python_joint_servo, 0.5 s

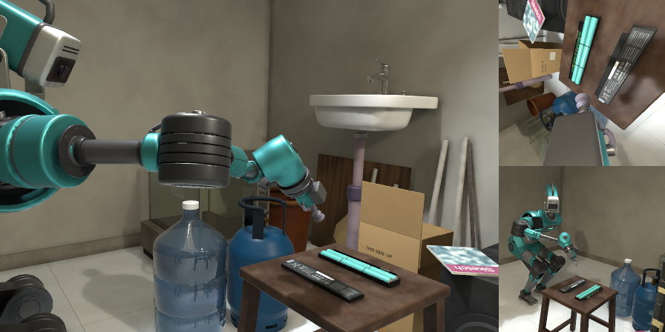R joints 144 56 -110 101 56 -50 123, 700 -290 599, 65 0 -76, -67 -47 -57, 40. Torso joints 66. Camera 79 -893 836, 58 80 -15, 81 -58 2
arm.servo_j([2.515, 0.977, -1.921, 1.754, 0.978, -0.876, 2.142])
arm.gripper.move(0.040)
torso.move(0.066)

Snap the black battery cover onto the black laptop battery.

arm.servo_j([2.293, 0.995, -1.599, 1.767, 0.934, -1.011, 2.048])
torso.move(0.050)
